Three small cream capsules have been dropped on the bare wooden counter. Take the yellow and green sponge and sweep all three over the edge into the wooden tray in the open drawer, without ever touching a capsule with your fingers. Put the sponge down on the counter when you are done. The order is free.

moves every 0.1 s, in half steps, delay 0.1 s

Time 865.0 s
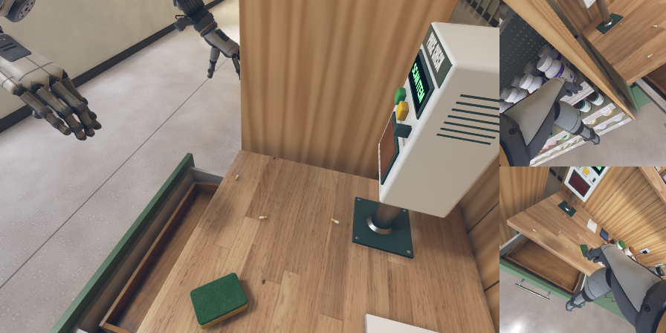C543 R421565349501600500595499468096t515488623i521606624m504606625r487607622l472604602e374533413 L483597455500600501405500532096t515512623i521394624m504394625r487393622l472396602e441554529

hold
Le515502504
Le536502507
Le549502510
Le553500509
R505500497500502500500t500505501i500495501m500495500r500495500l500497502 Le547498507
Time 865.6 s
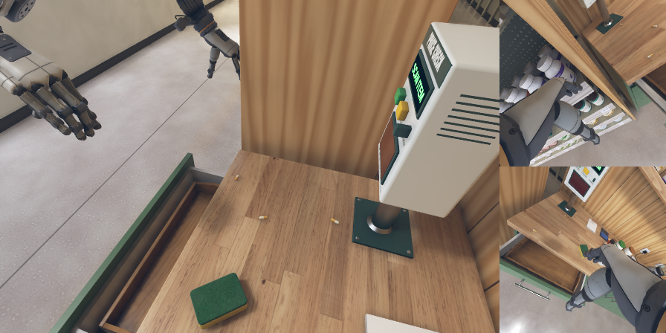C543 R421565349501600500595499469096t515488623i521606624m504606625r487607622l472604602e374533413 L483597455500600501405500532096t515512623i521394624m504394625r487393622l472396602e450555530

R516498488502506499500 L496502502501498502500
R533494476502510499500t500505501i500493501m500495500r500495500l500497502 L495504504502496504500
R553490462504518498500t500505500i500495500m500495500r500495500l500496502 L493504508502494504500
R570488452505524497500m500495500r500495500 L492504510503492505500
R580488445505528497500t500507501i500498500m500498500r500497500l500497501 L488506512502490508500
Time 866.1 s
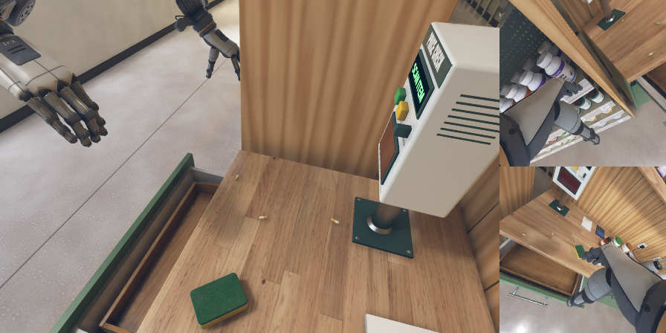C543 R433563341502600503590499456086t515496624i521596625m504598625r488598622l472599605e379533404 L481598457497600502404497527096t515512623i521394624m504394625r487393622l472396602e452555531

R582486444505528497500t500501500i500501500m500498500 L485506516502488508500
R583486442505528496500i500501500m500499500 L483506517503488507500
R581486442505528496500 L482508517504486509500
R584486443505528496500 L480508518503484512500e492500502
R585486445504530494500 L480508518503484512500e502500504
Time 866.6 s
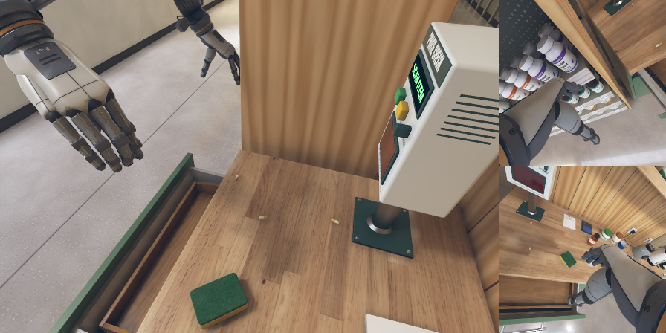C543 R455559326506599508575501434084t515498624i521597625m504597625r488597622l472597606e393530387 L476599461488599503402488515096t515512623i521394624m504394625r487393622l472396602e448554531

R585488445504530494500 L480508518504486509500
R585488445504528494500i500499500 L479508516504486509500
R584486443504528494500 L480506514502486510500e492500502
R582486444501528493500 L482504513503488507500e502500504
R579486448501526493500 L486504513503492505500e505500502
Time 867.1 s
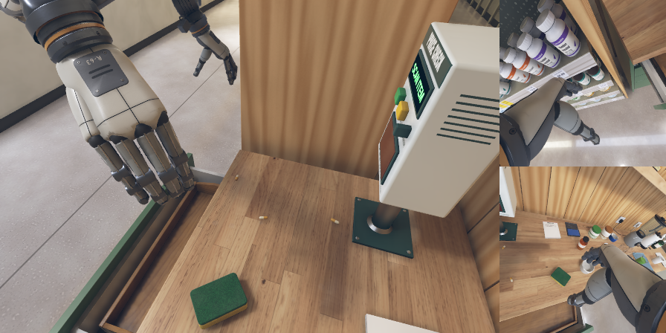C543 R478555311514599510555500416084t515498624i521596625m504596625r488597622l472597606e412522374 L470601465480598504402480501096t515512623i521394624m504394625r487393622l472396602e447554532

R575488452502524495500 L489504510503492505500e505500502
R558490464500518496500 L492502506503494505500e509500500
R540494477500512496500 L495500503e510500502
R522498490 Le507500501
hold
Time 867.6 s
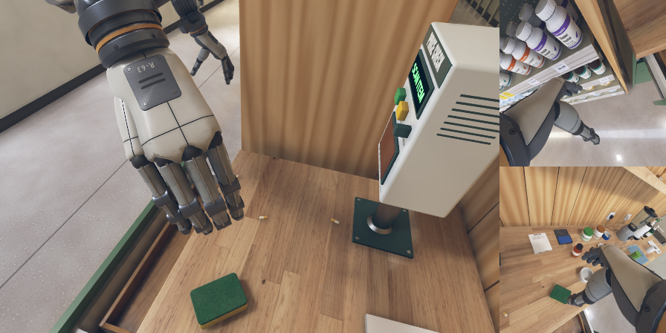C543 R490553302519598509542500409084t515498624i521596625m504596625r488597622l472597606e429517372 L468602467476597504403476497096t515512623i521394624m504394625r487393622l472396602e449554532

hold
hold
R501502502 L500502500
R501506502 L500506500
R500514500e500512500 L500514500500498500500e500514500
R500522500e499524498 L500522500e500526500
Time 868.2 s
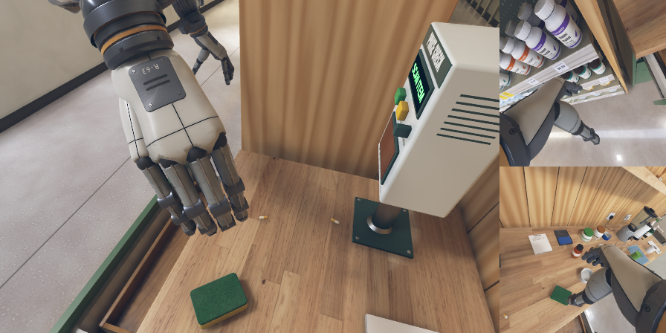C543 R491554302519598509542500409084t515498624i521596625m504596625r488597622l472597606e429519372 L468603467476597504403476497096t515512623i521394624m504394625r487393622l472396602e449555532

R500530500e499532498 L500528500e500534500
R500536500e500536500 L500536500e501538502
R500544500e500542500 L500544500e499540503
R500552500e501544502 L500552500e499540503
R500550500e501544502 L500550500e499540503
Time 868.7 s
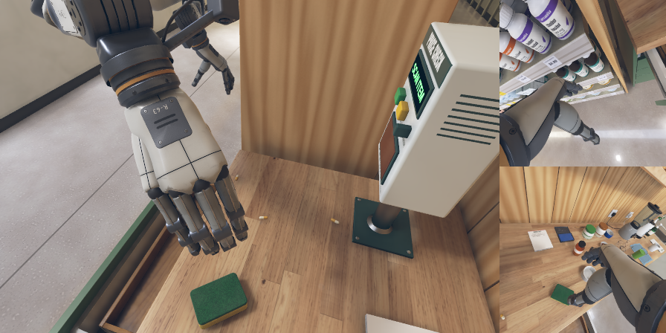C543 R491565302519598509542500409084t515498624i521596625m504596625r488597622l472597606e429529372 L468614467476597504403476496096t515512623i521394624m504394625r487393622l472396602e449565532

R500544500e500542500 L500544500e499540503
R500538500e500540500 L500538500e500540500
R500540500e500540500 L500540500e500540500
R500538500e500538500 L500538500e500540500
R500536500e500538500 L500536500e500540500
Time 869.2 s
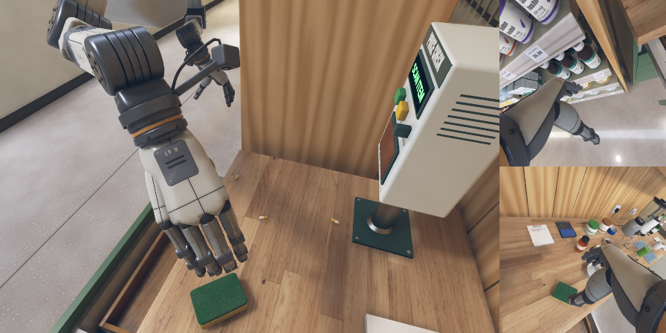C543 R491576302519598509542500409084t515498624i521596625m504596625r488597622l472597606e429538372 L468625467476597504403476496096t515512623i521394624m504394625r487393622l472396602e449574532

R500538500e500540500 L500538500e500540500
R500540500e500540500 L500540500e500540500
R500540500e500538500 L500538500e500540500
R499538498e500538500 L500538500e500540500
R499540498e500540500 L500542500e500540500
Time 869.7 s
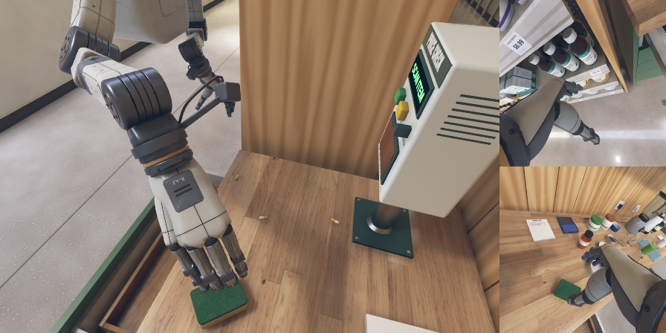C543 R491588302519598509542500409084t515498624i521596625m504596625r488597622l472597606e429551372 L468636467476597504403476496096t515512623i521394624m504394625r487393622l472396602e449587532

R500540500e500540500 L500542500e500540500
R501538502e500540500 L500538500e500540500
R500540500e500540500 L500540500e500540500
R500540500e500540500 L500540500e500542500
R500540500e500540500 L500540500e500540500
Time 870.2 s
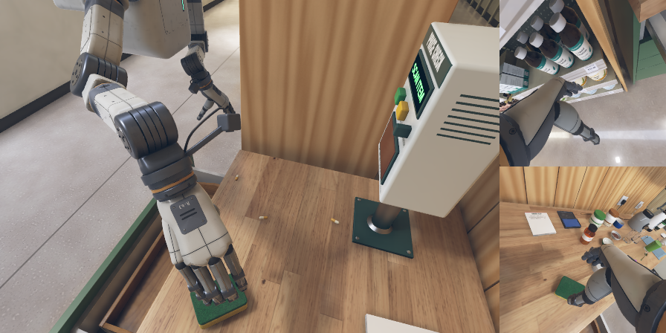C543 R491599302519598509542500409084t515498624i521596625m504596625r488597622l472597606e429562372 L468647467476597504403476496096t515512623i521394624m504394625r487393622l472396602e449598532

R500542500e500542500 L500540500e500540500
R500542500e500542500 L500540500e500540500
R500540500e500540500 L500538500e500540500
R500538500e500540500 L500538500e500540500
R500538500e500540500 L500538500e500540500
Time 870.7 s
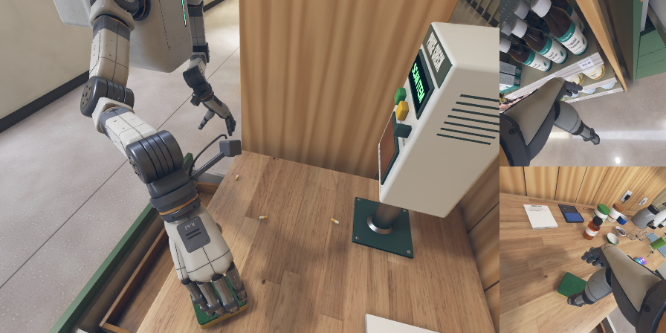C543 R491609302519598509542500409084t515498624i521596625m504596625r488597622l472597606e429571372 L468657467476597504403476496096t515512623i521394624m504394625r487393622l472396602e449607532

R500540500e500540500 L500540500e500540500
R500540500e500540500 L500540500e500540500
R500540500e500540500 L500540500e500540500
R500536500e499538498 L500538500e500540500
R500528500e499536498 L500530500e500540500
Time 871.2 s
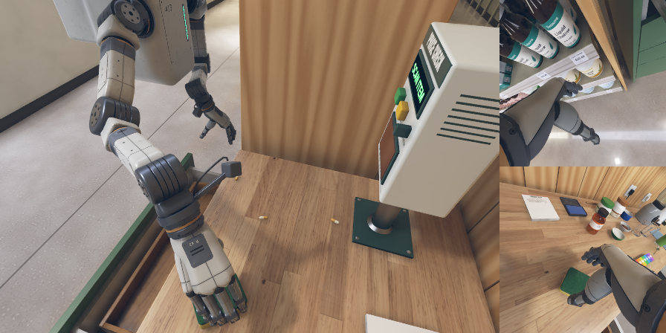C543 R491620302519598509542500409084t515498624i521596625m504596625r488597622l472597606e429584372 L468669467476597504403476496096t515512623i521394624m504394625r487393622l472396602e449620532

R500520500e499528498 L500520500e500532500
R500512500e500516500 L500512500e500518500
hold
hold
R498508505501502502500
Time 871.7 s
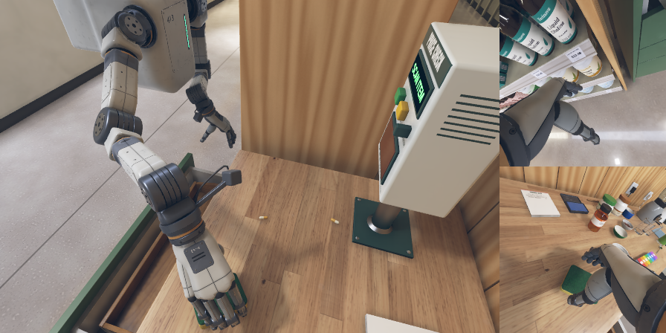C543 R491623302519598509542500409084t515498624i521596625m504596625r488597622l472597606e429588372 L468672467476597504403476496096t515512623i521394624m504394625r487393622l472396602e449625532

R493516510501504502500
R493526508
R497532503
R498532501
R500524500 L500500500
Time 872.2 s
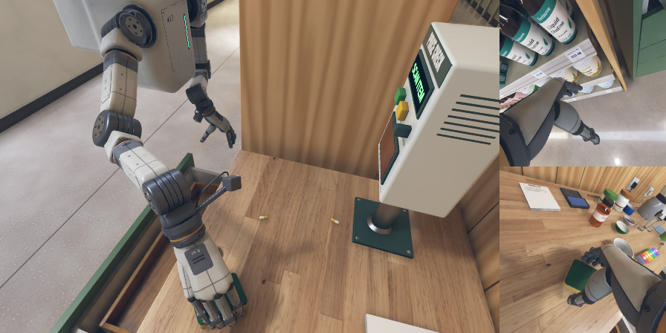C543 R490629304519598509540501408084t515498624i521596625m504596625r488597622l472597606e427591373 L468672467476597504403476496096t515512623i521394624m504394625r487393622l472396602e449624532

R500512500
hold
hold
Rt500506500i500494500m500494500r500494500l501487504
Rt500513500i500488500m500488500r500488500l501486504
Rt500512500i500489500m500488500r500488500
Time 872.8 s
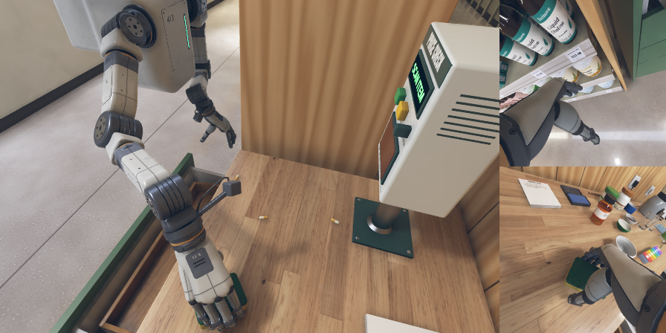C543 R490631304519598509540501408077t515501624i521592626m504593625r488594622l472590608e427591373 L468672467476597504403476496096t515512623i521394624m504394625r487393622l472396602e449624532

Rt500503500i500501500m500498500r500494500l500499500
Rt500505500i500498500m500499500r500494500l500499500
Rt500512500i500493500m500497500l500498500
Rt500519498i500488499m500494499
Rt500517498i500490499m500494499r500496500l500497500
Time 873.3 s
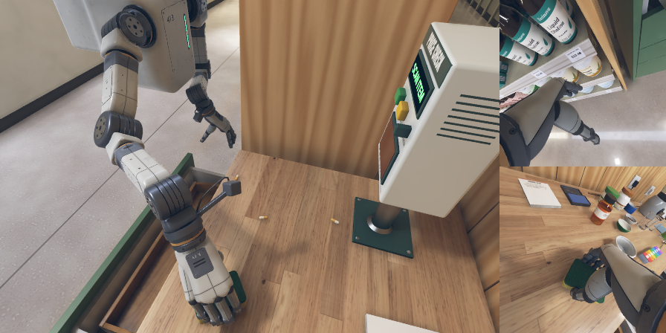C543 R490631304519598509540501408053t516515624i521582625m504584625r487582622l473582609e427591373 L468672467476597504403476496096t515512623i521394624m504394625r487393622l472396602e449624532

Rt501516497i500490499m500493499r500494500l500495500
Rt500510499m500494500r500493500l500494500
Rt500506499i500494500m500495500r500493500l500495500
Rt499503500i500496500r500494500l500496500
Rt499502500m500497500r500494500l500497500
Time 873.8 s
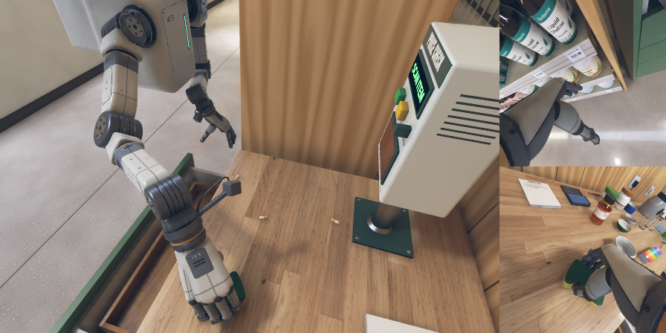C543 R490631304519598509540500408043t516520624i521577625m504578625r487576622l472576609e427591373 L468672467476597504403476496096t515512623i521394624m504394625r487393622l472396602e449624532

Rt499502500i500498500
Rt499502500l500498500
R501498502t499502500m500499500
R506484504501500497500i500498500
R517468512501498493500
R537456527503494488500i500499500
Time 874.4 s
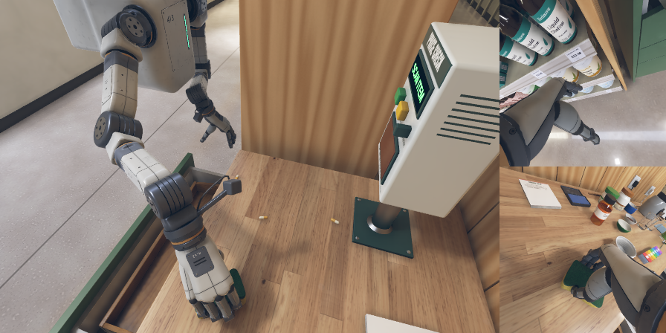C543 R491629304520598509540500408048t515514625i521577626m504577625r487573622l472573609e427591373 L468672467476597504403476496096t515512623i521394624m504394625r487393622l472396602e449624532

R555458543507492481500
R570466551508492479500t500504500
R577474557510492478500
R580478558510492478500
R580484558510492480500t499505499
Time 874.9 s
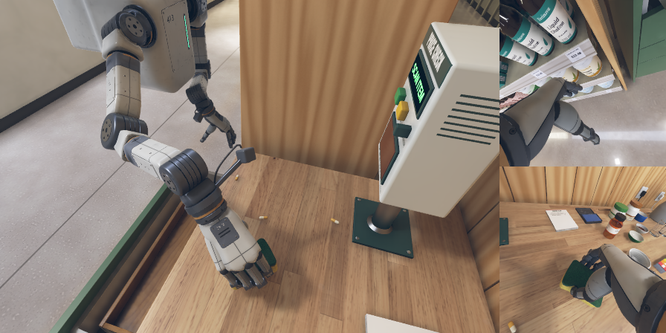C543 R508619317536592517547499412049t516513625i521577626m504577625r487573622l472573609e432594376 L468672467476597504403476496096t515512623i521394624m504394625r487393622l472396602e449624532

R580488558510492480500
R578490559510492478500
R579492561510492478500
R581494560510492480500
R580496558510492480500
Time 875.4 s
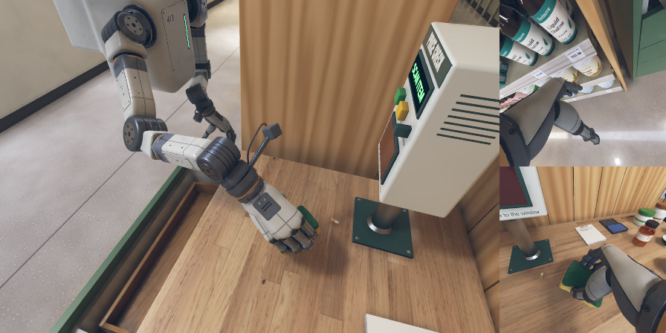C543 R530616334551581529553497415050t516513625i521577626m504577625r487573622l472573609e442598382 L468672467476597504403476496096t515512623i521394624m504394625r487393622l472396602e449624532

R580498558510492480500
R580500558510492480500
R581502560510490480500
R578502559511490482500
R568502552512492483500
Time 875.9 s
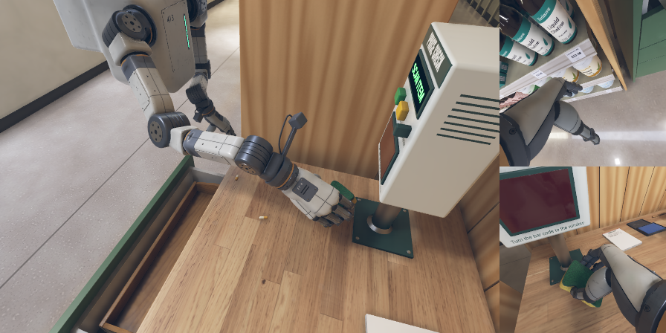C543 R550615348561569540558495419050t516513625i521577626m504577625r487573622l472573609e453598388 L468672467476597504403476496096t515512623i521394624m504394625r487393622l472396602e449624532

R551504538508496488500
R532504522505498491500
R516502510
R503500503
hold
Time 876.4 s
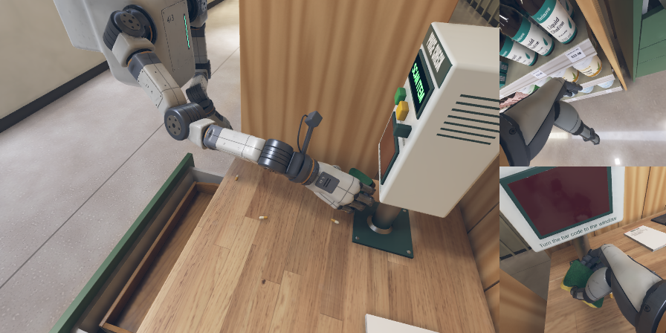C543 R563615358566559547561494421050t516513625i521577626m504577625r487573622l472573609e461596393 L468672467476597504403476496096t515512623i521394624m504394625r487393622l472396602e449624532

hold
R500514496
R503530492
R504536494
R499536498
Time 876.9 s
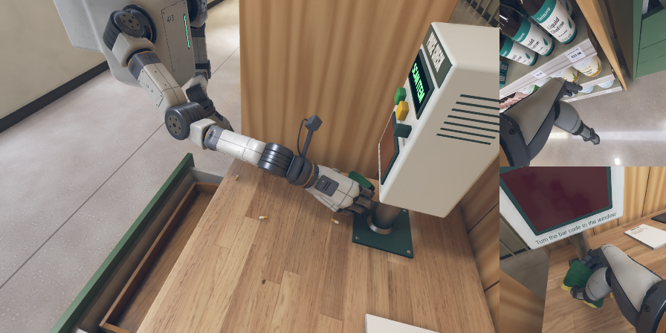C543 R563619357566559547561495421050t516513625i521577626m504577625r487573622l472573609e462595393 L468672467476597504403476496096t515512623i521394624m504394625r487393622l472396602e449624532

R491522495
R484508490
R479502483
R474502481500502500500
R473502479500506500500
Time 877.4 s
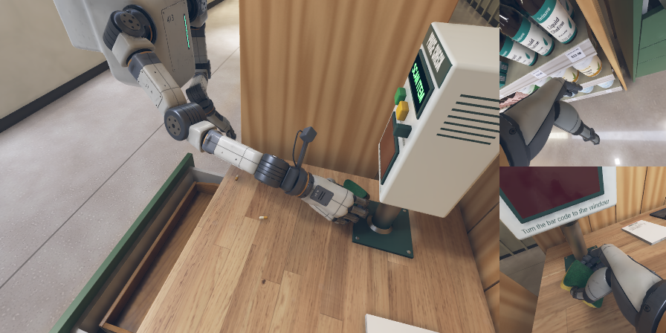C543 R560623354566559547561494421050t516513625i521578626m504577625r487573622l472573609e459597392 L468672467476597504403476496096t515512623i521394624m504394625r487393622l472396602e449624532

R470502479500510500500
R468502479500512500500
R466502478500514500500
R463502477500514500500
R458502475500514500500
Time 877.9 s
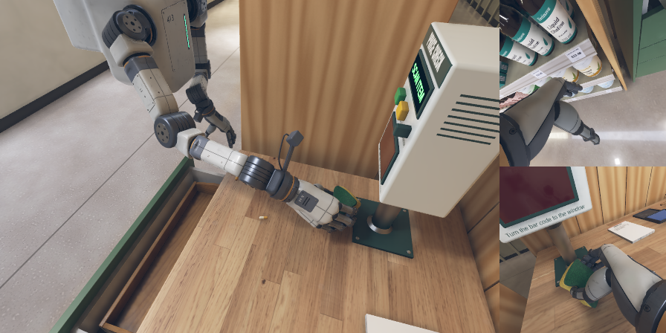C543 R552623349570559540554494416050t517513624i521578626m504577625r487573622l473573609e452602392 L468672467476597504403476496096t515512623i521394624m504394625r487393622l472396602e449624532

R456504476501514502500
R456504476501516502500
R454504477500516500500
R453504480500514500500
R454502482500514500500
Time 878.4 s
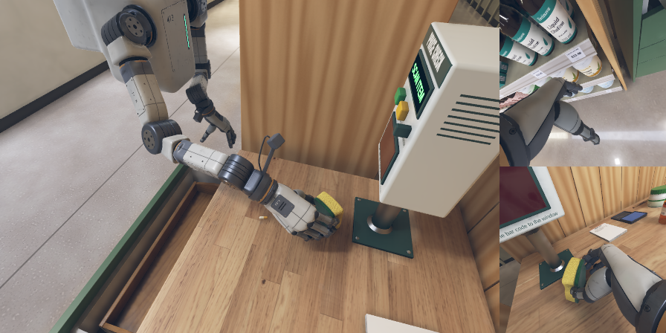C543 R539623342575559529540494409049t516514624i521578626m504577625r487571622l473573609e440610393 L468672467476597504403476496096t515512623i521394624m504394625r487393622l472396602e449624532

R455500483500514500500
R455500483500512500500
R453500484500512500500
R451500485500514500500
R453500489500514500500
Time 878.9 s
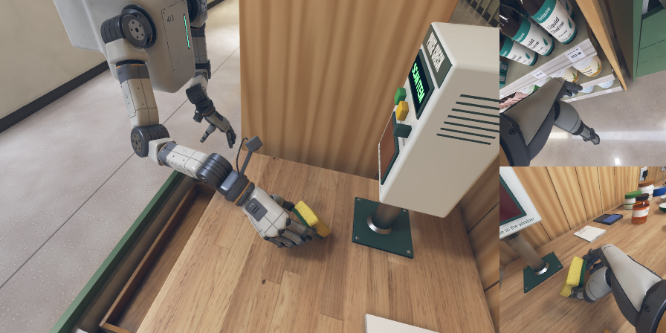C543 R528623337578559520530494405048t515514624i521579626m504576625r487571622l473573609e433613395 L468672467476597504403476496096t515512623i521394624m504394625r487393622l472396602e449624532

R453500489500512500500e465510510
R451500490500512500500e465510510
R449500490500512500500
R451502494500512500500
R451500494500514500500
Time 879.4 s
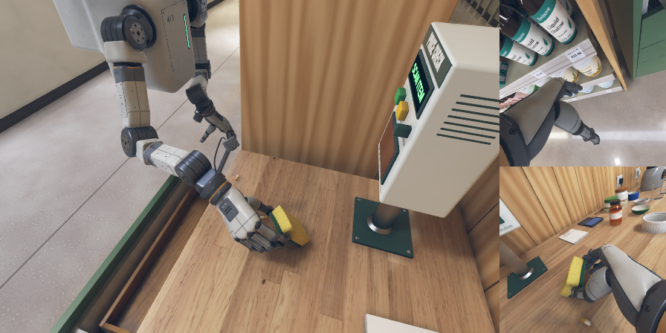C543 R513623334580559510516494402048t515514624i521579626m504576625r487571622l473573609e423617399 L468672467476597504403476496096t515512623i521394624m504394625r487393622l472396602e449624532

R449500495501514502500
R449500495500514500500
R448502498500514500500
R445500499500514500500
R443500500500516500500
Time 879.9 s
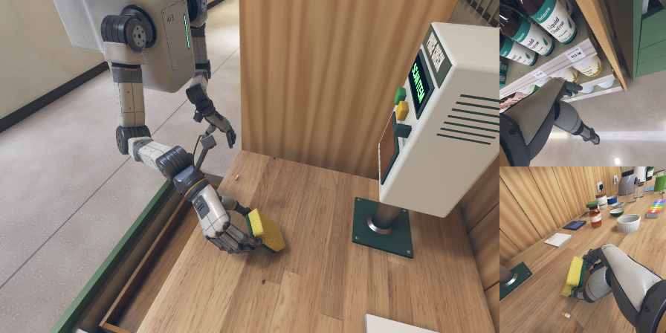C543 R499623332581559499503494400048t515514624i521579626m504576625r487571622l473573609e415620406 L468672467476597504403476496096t515512623i521394624m504394625r487393622l472396602e449624532

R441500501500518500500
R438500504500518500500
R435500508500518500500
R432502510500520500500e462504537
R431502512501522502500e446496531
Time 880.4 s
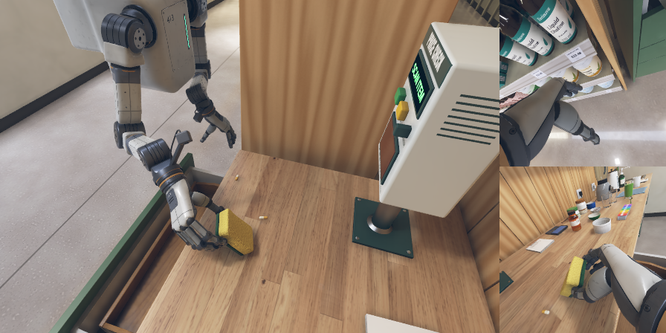C543 R482623333579559485486494401048t515514624i521579626m504576625r487571622l473573609e408623417 L468672467476597504403476496096t515512623i521394624m504394625r487393622l472396602e449625532

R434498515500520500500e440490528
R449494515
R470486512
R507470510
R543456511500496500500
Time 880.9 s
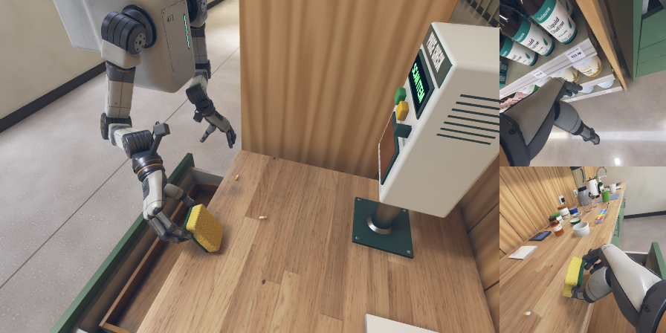C543 R469622336577559477475494403048t514514624i521579626m504576625r487571622l473573609e398621422 L468672467476597504403476496096t515512623i521394624m504394625r487393622l472396602e449624532

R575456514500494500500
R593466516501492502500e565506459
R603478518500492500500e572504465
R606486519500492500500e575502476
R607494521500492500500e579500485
